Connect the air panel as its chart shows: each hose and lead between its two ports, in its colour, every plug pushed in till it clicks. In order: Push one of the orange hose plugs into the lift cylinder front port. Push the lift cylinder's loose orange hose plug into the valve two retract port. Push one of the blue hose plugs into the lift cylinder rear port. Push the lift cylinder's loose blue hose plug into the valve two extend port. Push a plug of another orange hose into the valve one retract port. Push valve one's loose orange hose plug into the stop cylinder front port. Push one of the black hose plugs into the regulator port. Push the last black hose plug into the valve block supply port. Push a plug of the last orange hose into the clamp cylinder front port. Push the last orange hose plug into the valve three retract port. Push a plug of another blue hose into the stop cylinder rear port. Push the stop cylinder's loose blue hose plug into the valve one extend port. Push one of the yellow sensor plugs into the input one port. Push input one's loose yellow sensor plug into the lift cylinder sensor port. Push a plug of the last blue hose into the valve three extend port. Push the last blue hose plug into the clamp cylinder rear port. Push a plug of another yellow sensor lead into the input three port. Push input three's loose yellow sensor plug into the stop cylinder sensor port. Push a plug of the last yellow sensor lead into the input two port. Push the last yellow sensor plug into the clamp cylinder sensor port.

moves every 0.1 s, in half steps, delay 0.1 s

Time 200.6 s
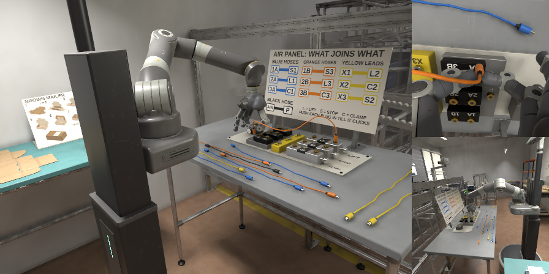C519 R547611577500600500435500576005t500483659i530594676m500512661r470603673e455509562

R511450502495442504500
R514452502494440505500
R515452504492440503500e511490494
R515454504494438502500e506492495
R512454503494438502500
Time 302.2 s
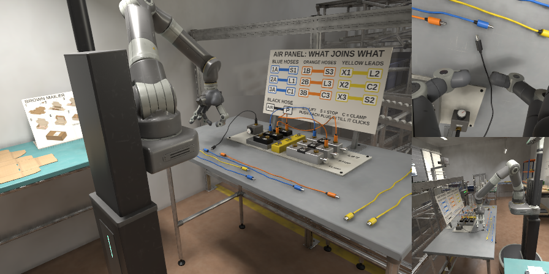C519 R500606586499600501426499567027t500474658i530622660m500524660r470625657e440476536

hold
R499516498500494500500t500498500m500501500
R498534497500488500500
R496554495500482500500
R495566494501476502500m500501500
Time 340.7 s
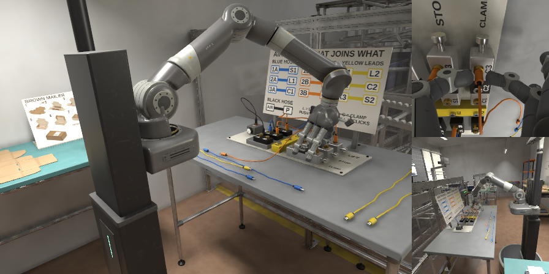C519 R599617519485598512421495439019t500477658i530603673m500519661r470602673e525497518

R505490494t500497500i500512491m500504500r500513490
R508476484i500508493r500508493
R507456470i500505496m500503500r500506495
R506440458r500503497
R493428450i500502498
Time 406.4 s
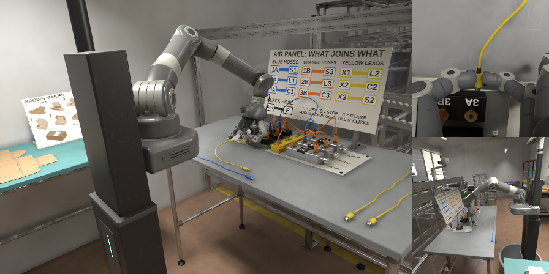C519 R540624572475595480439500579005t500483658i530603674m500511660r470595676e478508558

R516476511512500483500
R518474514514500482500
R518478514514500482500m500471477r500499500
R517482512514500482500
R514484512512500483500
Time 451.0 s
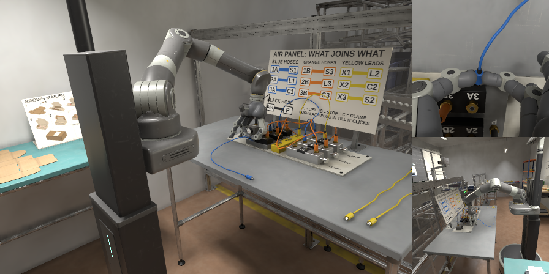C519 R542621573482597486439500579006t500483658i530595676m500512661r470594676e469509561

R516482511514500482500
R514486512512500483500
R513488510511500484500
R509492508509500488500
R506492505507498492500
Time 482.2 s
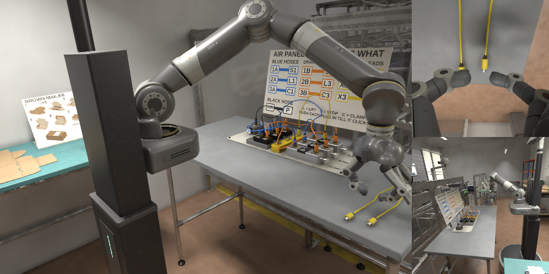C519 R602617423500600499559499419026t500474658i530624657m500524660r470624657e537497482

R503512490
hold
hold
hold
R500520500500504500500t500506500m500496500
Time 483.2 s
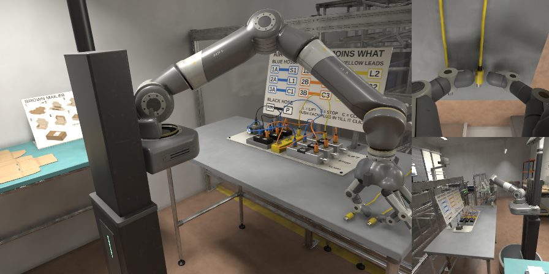C519 R602632421500600499558499418016t500479657i530624657m500519659r470624657e543506478

R500510500t500504498i500497503m500491497r500497503
R500502500t500499502i500502498m500503503r500501499
Rt500501501i500499500m500500501r500499500
Rt500503500i500494505m500497500r500494505
Rt500502499m500497499r500492506
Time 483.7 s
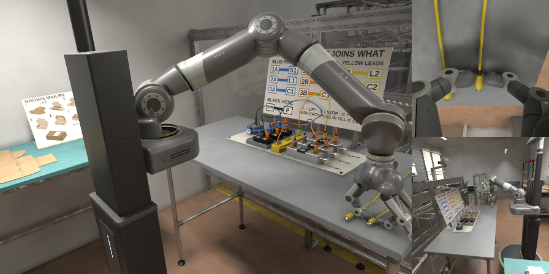C519 R602634420501600498557498418011t500481657i530622658m500515659r470622659e543508479

Rt500504498i500494505m500495498
Rt500509496i500492506m500486493r500492506
Rt500515492i500492506m500477486r500493505
Rt500518490i500492505m500474483r500492505
Ri500492505m500474483r500492505
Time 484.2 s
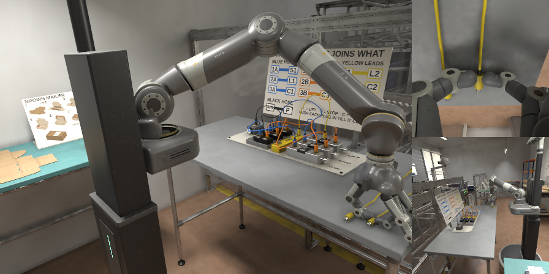C519 R602634420501600498557498418005t500483657i530611667m500512658r470611668e543508479

Rt500518490i500492505r500492505
Ri500492505m500473482r500492505
Ri500492504r500492505
Rt500517489i500494503m500473481r500492505
R497500502
R497484502501502502500i500493503r500494503
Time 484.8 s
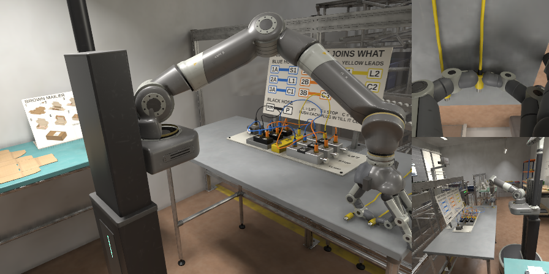C519 R602633420502600498557497418005t500485657i530603673m500512659r470605672e543508479

R492464503502504499500
R478440504502514499500
R459428505502524499500i500497502r500496502
R437442509503532498500
R415464513502536496500r500496502
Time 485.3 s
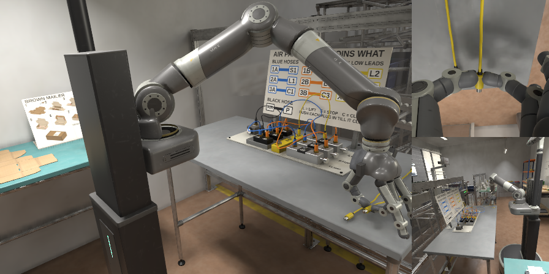C519 R598622421502600498549497413005t500485657i530596676m500512659r470599675e538499481

R402482516502540496500
R396492518503540498500
R395496516502538499500
R396498518500540497500
R401498524500540497500
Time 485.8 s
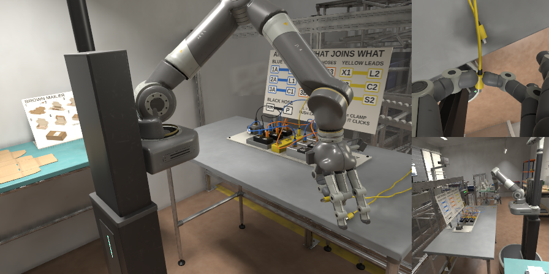C519 R571616425506600499514498401005t500485657i530595677m500512659r470595676e525482488

R410498533500538497500
R432498556500538497500
R454500582500540497500e451478559
R467500597499540498500
R475500601499538498500
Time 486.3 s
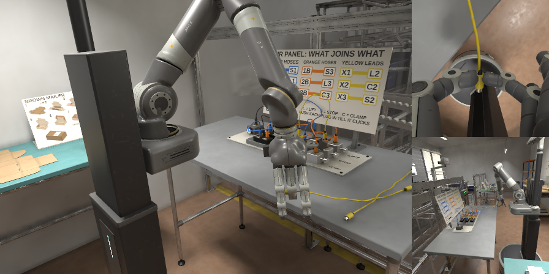C519 R550616438510599496475499403005t500485657i530595677m500512659r470595676e510472496

R477500597499536498500e439486555
R479500593499534498500e439492555
R480500590499534496500e441500564
R479500593499534496500e438508571
R478500591498534497500e432514573
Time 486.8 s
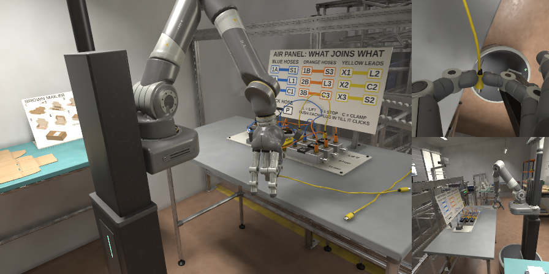C519 R544616465511599491443499418005t500485657i530595677m500512659r470595676e494469515

R479502588499534498500e429522573
R477502590499534498500e425528571
R471500592498536497500
R464500592498536497500
R455500593497538500500
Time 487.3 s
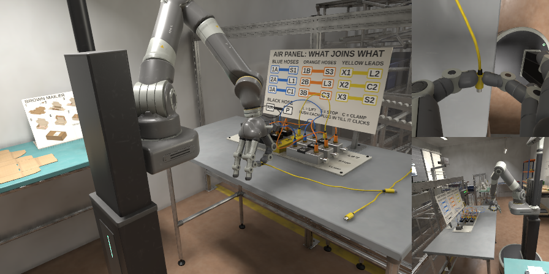C519 R537616490510598485419499442005t500485657i530595677m500512659r470595676e472476535

R452500593497540500500
R449500593496540498500
R449500593497540500500
R448502594497540500500
R449502593497540500500
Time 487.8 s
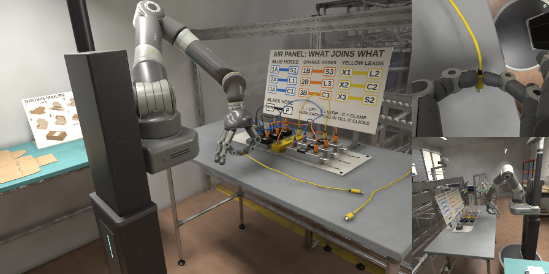C519 R524615516505597478403500476005t500485657i530595677m500512659r470595676e445486547

R449502593498540501500e460514503
R449502593497540502500e476510501
R449500593497540502500e478512504
R452500593497540502500
R461496589498540504500
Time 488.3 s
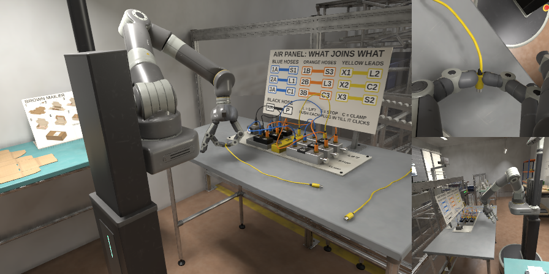C519 R509616542497596474401501514005t500485657i530595677m500512659r470595676e432491548

R480492580498540504500
R519484563498540504500
R559478546498540504500
R589486536498540504500
R600496530498540504500
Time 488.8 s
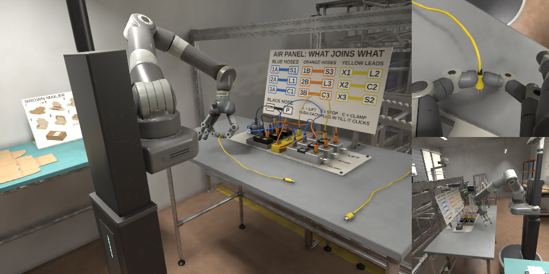C519 R509612561486595474413501550004t500485657i530595677m500512659r470595676e439495553

R602504529498540504500
R599512529498538504500
R581524522500530503500
R558536517500520500500
R532544513502510499500
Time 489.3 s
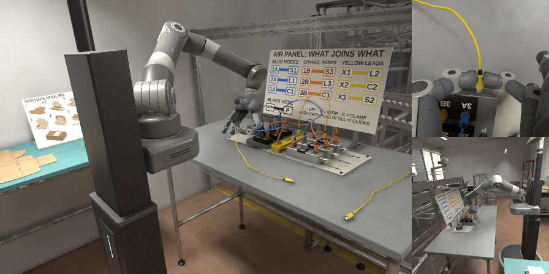C519 R535615569474594478436500577005t500485657i530595677m500512659r470595676e468505559

R518548511
R512534509
R509516506
R506502505503500498500
R505496504505500494500
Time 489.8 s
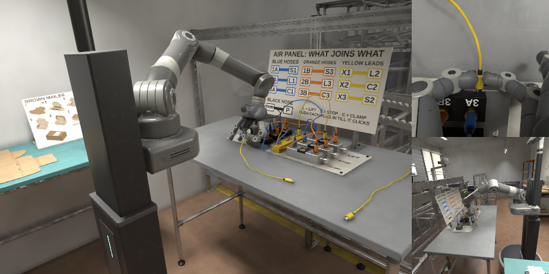C519 R540624572473594479439500579005t500485657i530595677m500512659r470595676e476513561

R508488507507500490500
R510482510510500487500t500518489m500472481e467486500
R513478510512500483500e464482499
R517476512514500482500t500519488m500470479e464476495
R518478514514500482500
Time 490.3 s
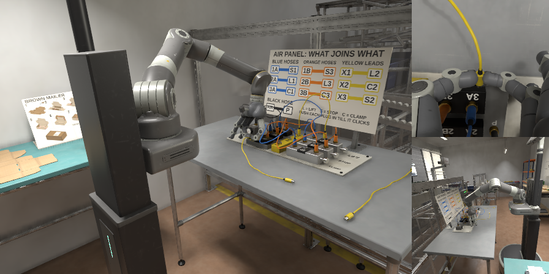C519 R541622573481597486439500580006t500484658i530595677m500513661r470595676e469510561

R517482512514500482500
R516484511514500482500
R513486510511500484500
R510488507509500488500
R509492506506500491500t500520486m500469477
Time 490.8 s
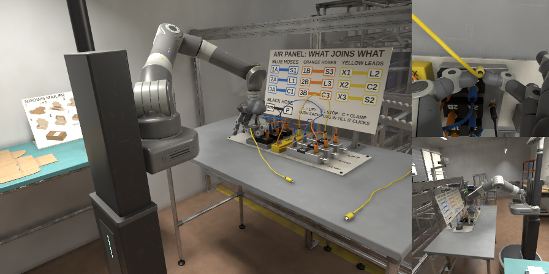C519 R545617576496600498440500580006t500484659i530595677m500513661r470595676e461505560

hold
hold
hold
hold
hold
R501484502500496500500
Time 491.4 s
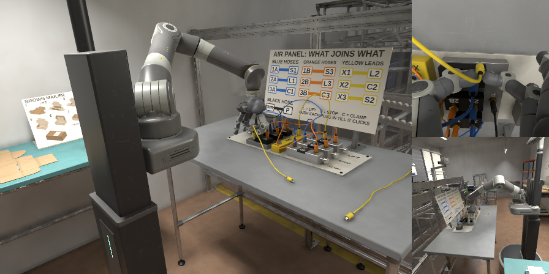C519 R546616576500600500440500580006t500484659i530595677m500513661r470595676e459504559

R501464502500492500500
R503444498500480500500
R504430495498464501500
R507426492498452501500
R508428491497444502500
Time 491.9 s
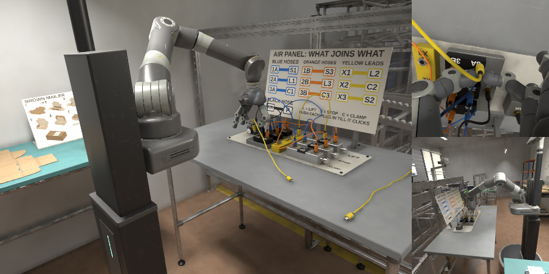C519 R547605576500600500428500569005t500484659i530595677m500513661r470595676e458498556

R510428490497440502500
R511428492497440502500
R510428490496440501500
R510430490496442501500
R515440484496442501500e506478481
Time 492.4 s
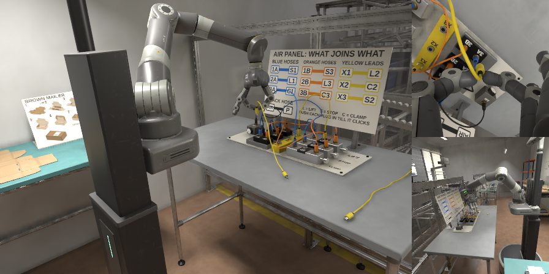C519 R550585574500600497402500519005t500484659i530595677m500513661r470595676e459487548

R525454476497440500500
R537474465497440500500
R545492457496442498500
R540514460496442498500
R530530470497440500500
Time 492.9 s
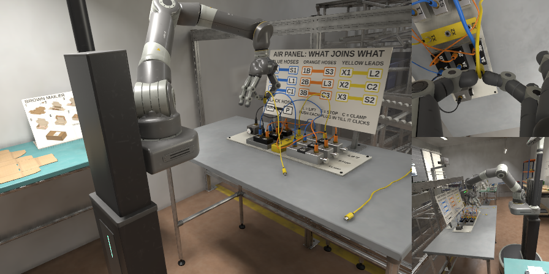C519 R558575565503600494407500462005t500484659i530595677m500513661r470595676e464482543

R518550481498440497500
R510566490499442496500
R504574495498448497500
R504578495498456497500
R505586494500472497500
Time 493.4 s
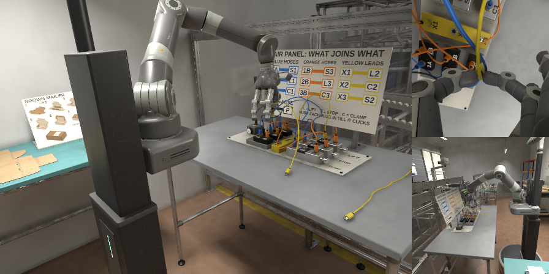C519 R563589561507600495442500419005t500484659i530595677m500513661r470595676e468484545

R504588495502486499500
R502578496
R502562499
R499540498
R499522498
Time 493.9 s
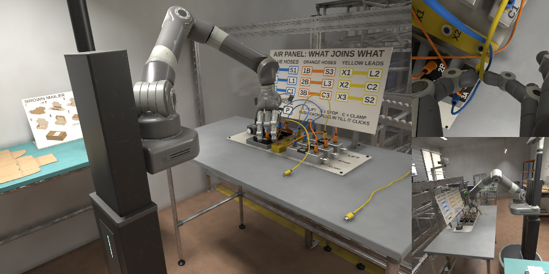C519 R564611560508600496454500411005t500484659i530595677m500513661r470595676e473492550

R500510500
hold
hold
hold
hold
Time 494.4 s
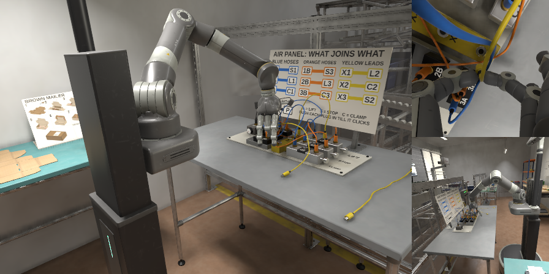C519 R564614559509600496454500411005t500484659i530595677m500513661r470595676e474494551

hold
hold
hold
hold
hold
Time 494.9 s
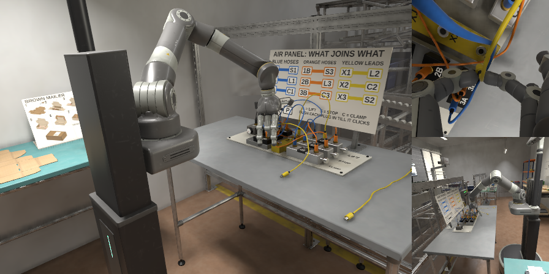C519 R564614559509600496454500411005t500484659i530595677m500513661r470595676e474494551

hold
R502500499499500498500
R509498496496500498500
R517494490494500495500
R523494488494500495500
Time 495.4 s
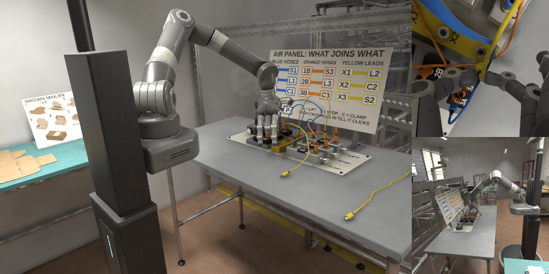C519 R565614559510599495454500411005t500484659i530595677m500513661r470595676e474494551

R520496490494500495500
R512502493
R503510498
R500514497
R502514499
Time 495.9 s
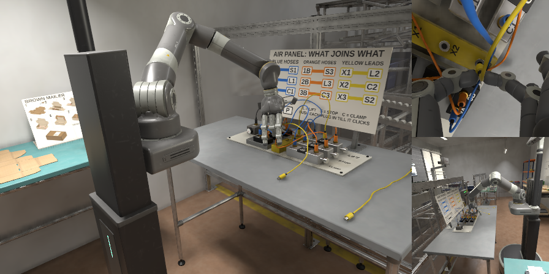C519 R569614557513599491454498411005t500484659i530595677m500513661r470595676e474497553

R500512500
R500510500
R500508500
hold
hold
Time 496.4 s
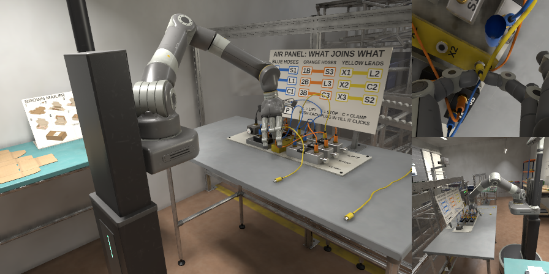C519 R569616557513599490454498411005t500484659i530595677m500513661r470595676e475498554

hold
hold
hold
hold
R500508500
R500514500
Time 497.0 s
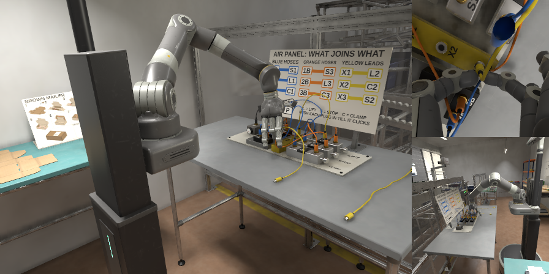C519 R569616557513599490454498411005t500485658i530595677m500513661r470595676e475498554

R500518500500500500500
R498520501
R498522501
R500520500
hold
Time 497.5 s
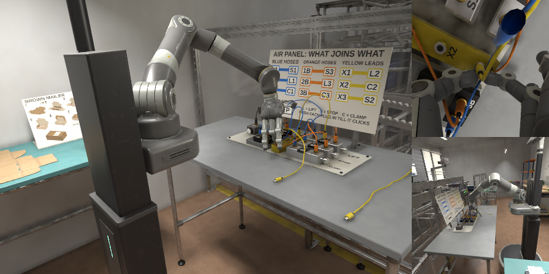C519 R569618557514599490454498411005t500485658i530595677m500513661r470595676e475499554

hold
R500508500
R500500500
R500500500
R500500500
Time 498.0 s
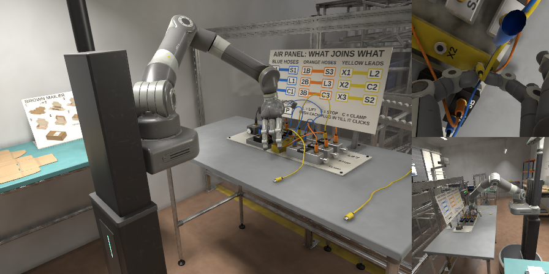C519 R569618557514599490454498411005t500485658i530595677m500513661r470595676e475499554

hold
hold
hold
hold
R500498500t500518488i500503498m500472480r500502498
Rt500508494i500514492m500484489r500514492
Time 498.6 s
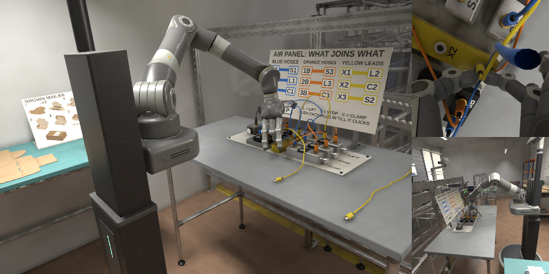C519 R569618557513599490454498411005t500485659i530595677m500513661r470595676e475499554

Rt500497499i500520489m500501497r500520488
R500496500t500493500i500521487m500507499r500522486
Rt500492500i500516489m500508499r500518487
Rt500494500i500507494m500508501r500511492
Rt500498500i500505496m500503500r500506495
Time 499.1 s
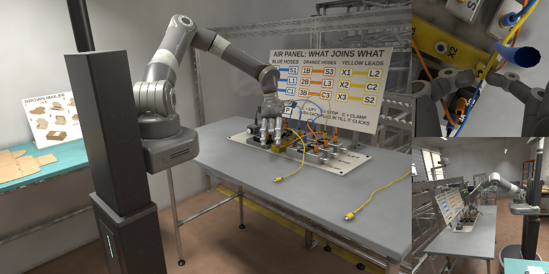C519 R569617557513599490454498411017t500479658i530619662m500519660r470621660e475499554

Ri500505496r500502498
R500498500t500497500m500503500
R496488501t500496500
R491472504r500503497
R485452504t500498500i500502498r500503497
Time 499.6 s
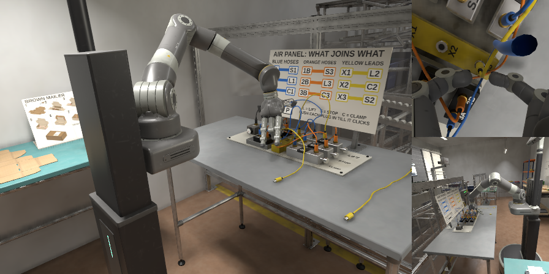C519 R568616557513599490454498411025t500475658i530623659m500523660r470620661e475498554

R484436502
R486428498r500503497e470468483
R491424494r500503497
R494426495r500503497
R495430494i500503497r500503497
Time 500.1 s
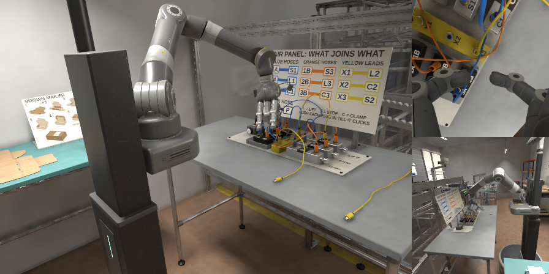C519 R565597557514599491454498411027t500474658i530623659m500524660r470618663e467489549

R496446495
R498464497
R500482497
Rr500506495
hold
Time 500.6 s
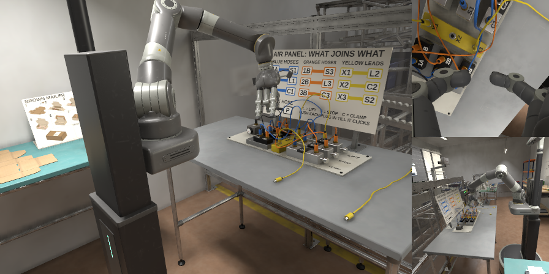C519 R564586556513599491454498411027t500474658i530622659m500524660r470616665e464483544

hold
R499488498500508500500r500505496
R498474491501518502500r500505496
R498460481501534502500r500505496
R499452468502548503500r500504496
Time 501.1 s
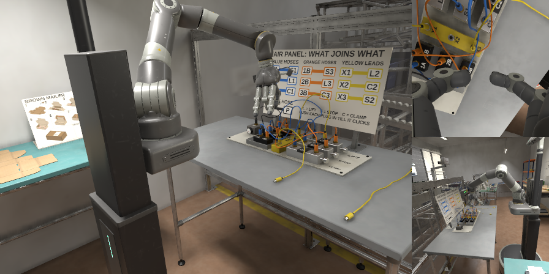C519 R564582554512599490445498417027t500474658i530622659m500524660r470621660e464483544

R496460451504554505500
R493474433502560503500
R490488420504562502500
R490496413504562502500
R489500408504562502500
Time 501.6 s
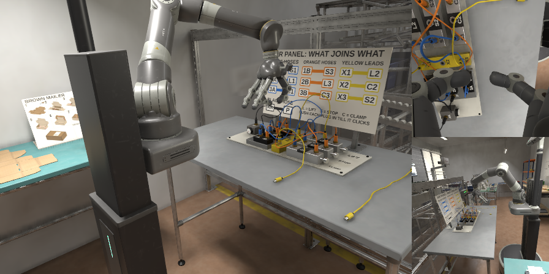C519 R562574538504599489409499458027t500474658i530622659m500524660r470624657e464479540

R489500408504562502500
R489500411504560502500
R489500411504560502500
R489500411504562502500
R489502411503562500500
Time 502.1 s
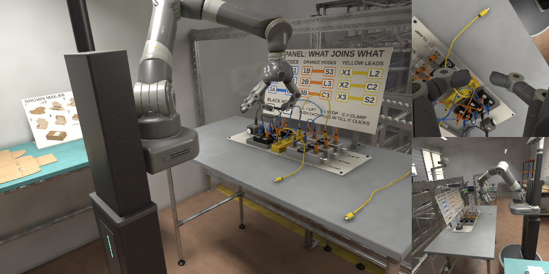C519 R558575513497600494402498517027t500474658i530622659m500524660r470624657e467476536

R489508416503560498500
R491518427503560498500
R492538446502562499500
R495560466503560498500
R497578482502554496500
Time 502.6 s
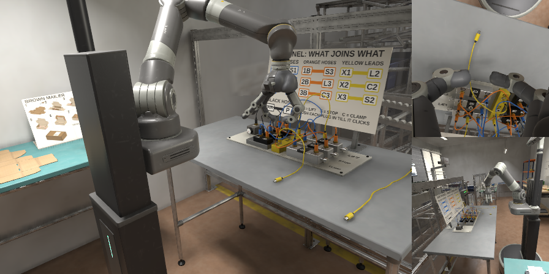C519 R555581494497600500429498570027t500474658i530622659m500524660r470624657e474476535

R497588490500544497500
R500596493500530497500e545544527
R500598493500516497500e548546524
R498594494499506498500
R498586494
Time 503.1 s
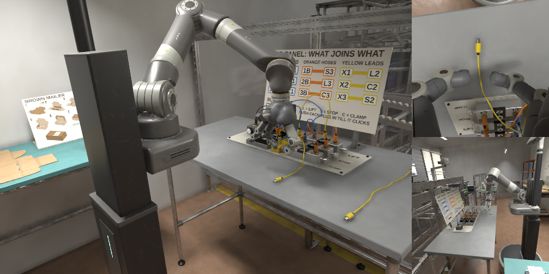C519 R555607491499600501454498589027t500474658i530622659m500524660r470624657e487487541

R499564496502500499500
R499538498
R500516500
hold
hold
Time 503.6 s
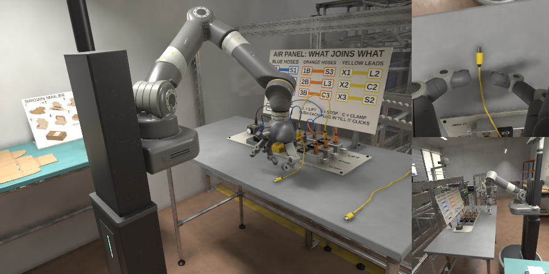C519 R555619490499600502454498589027t500474658i530622659m500524660r470624657e495494543

hold
R500520500500498500500t500499500m500502500
R500540500500496500500
R500554500500496500500
R499556498500496500500t500499500e527538510
R499542498
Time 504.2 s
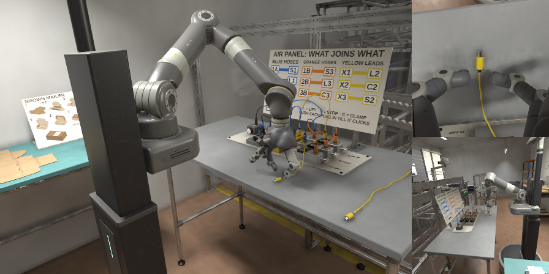C519 R555627490499600502452498588029t500473658i530622659m500526660r470624657e499498544

R500526500
R499512498
hold
hold
Rt500504501i500502498m500496500
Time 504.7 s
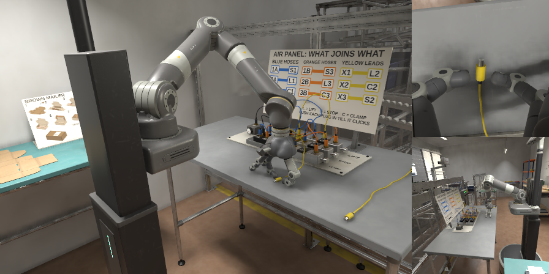C519 R555634490499600502451498587030t500473657i530622659m500526660r470624657e502503545

Rm500495500
Rt500504500m500495500
Rt500504500i500503497m500495500
Rm500495500
Rt500503500m500495500
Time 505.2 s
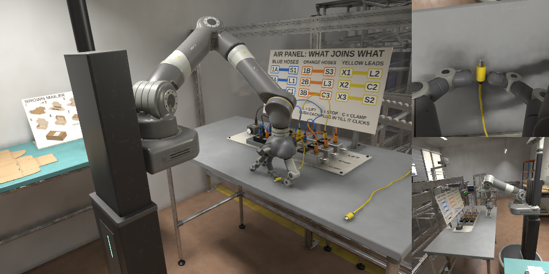C519 R555634490499600502451498587020t500477658i530621660m500520660r470624657e502503545

Rt500503500m500495500
Rt500504500m500495500
Rt500504500m500495500
Rt500504500m500501500
Rt500499500m500499500
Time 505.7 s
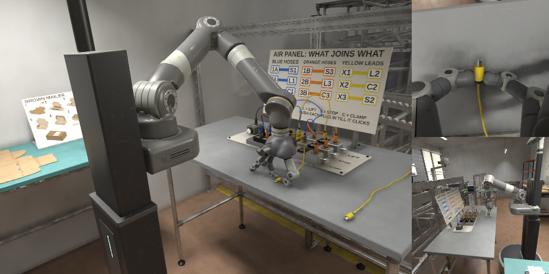C519 R555633490499600502451498587010t500480658i530621660m500514660r470624657e502503545

Rt500506496i500502498m500488493r500497503
Rt500512493i500498501m500477486r500493506
Rt500518489i500495504m500472480r500493506
Rt500517490i500493505m500474482r500492506
Rt500518490i500493505m500473482r500492506
